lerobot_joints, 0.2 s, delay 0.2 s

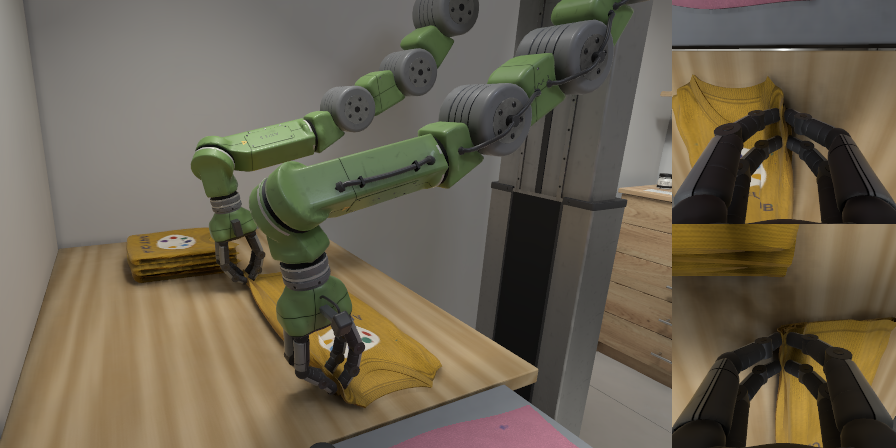R joints 1 34 16 27 145 109 -36, 562 -202 26, -22 0 -98, -98 -1 22, 1, tips 18 -7 146, 18 9 146, -18 7 146, -18 -10 147. L joints 1 34 13 31 144 111 -37, 559 206 25, -22 0 -97, 97 1 -22, 0, tips 18 6 146, 18 -10 146, -18 -7 147, -18 9 147. Torso joints 811. Base. Camera 797 677 379, -44 -86 -26, -89 45 3
{"right_j1.pos": 0.6, "right_j2.pos": 33.8, "right_j3.pos": 15.9, "right_j4.pos": 27.4, "right_j5.pos": 145.0, "right_j6.pos": 109.1, "right_j7.pos": -36.1, "right_grip.pos": 0, "right_thumb_x.pos": 18.2, "right_thumb_y.pos": -7.5, "right_thumb_z.pos": 146.4, "right_index_x.pos": 18.4, "right_index_y.pos": 9.1, "right_index_z.pos": 146.5, "right_middle_x.pos": -18.4, "right_middle_y.pos": 6.6, "right_middle_z.pos": 146.3, "right_ring_x.pos": -18.4, "right_ring_y.pos": -10.3, "right_ring_z.pos": 146.6, "left_j1.pos": 0.8, "left_j2.pos": 33.6, "left_j3.pos": 13.3, "left_j4.pos": 31.5, "left_j5.pos": 143.7, "left_j6.pos": 111.0, "left_j7.pos": -36.5, "left_grip.pos": 0, "left_thumb_x.pos": 18.4, "left_thumb_y.pos": 6.1, "left_thumb_z.pos": 146.2, "left_index_x.pos": 18.4, "left_index_y.pos": -10.3, "left_index_z.pos": 146.3, "left_middle_x.pos": -18.4, "left_middle_y.pos": -7.3, "left_middle_z.pos": 146.8, "left_ring_x.pos": -18.4, "left_ring_y.pos": 8.8, "left_ring_z.pos": 146.8, "t1.pos": 811.2, "forward.pos": 0.0, "left.pos": 0.0, "turn_left.pos": 0.0}

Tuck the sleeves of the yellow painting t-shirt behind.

{"right_j1.pos": 0.5, "right_j2.pos": 36.4, "right_j3.pos": 13.3, "right_j4.pos": 26.0, "right_j5.pos": 145.9, "right_j6.pos": 107.1, "right_j7.pos": -35.0, "right_grip.pos": 0, "right_thumb_x.pos": 18.3, "right_thumb_y.pos": 25.4, "right_thumb_z.pos": 124.1, "right_index_x.pos": 18.4, "right_index_y.pos": -34.0, "right_index_z.pos": 113.7, "right_middle_x.pos": -18.4, "right_middle_y.pos": -35.5, "right_middle_z.pos": 112.7, "right_ring_x.pos": -18.4, "right_ring_y.pos": 34.7, "right_ring_z.pos": 112.3, "left_j1.pos": 0.8, "left_j2.pos": 36.0, "left_j3.pos": 11.0, "left_j4.pos": 29.8, "left_j5.pos": 144.7, "left_j6.pos": 109.0, "left_j7.pos": -35.4, "left_grip.pos": 0, "left_thumb_x.pos": 18.3, "left_thumb_y.pos": -24.8, "left_thumb_z.pos": 124.8, "left_index_x.pos": 18.4, "left_index_y.pos": 33.4, "left_index_z.pos": 113.6, "left_middle_x.pos": -18.4, "left_middle_y.pos": 36.7, "left_middle_z.pos": 112.2, "left_ring_x.pos": -18.4, "left_ring_y.pos": -36.8, "left_ring_z.pos": 112.0, "t1.pos": 811.2, "forward.pos": -0.2, "left.pos": 0.2, "turn_left.pos": 0.0}
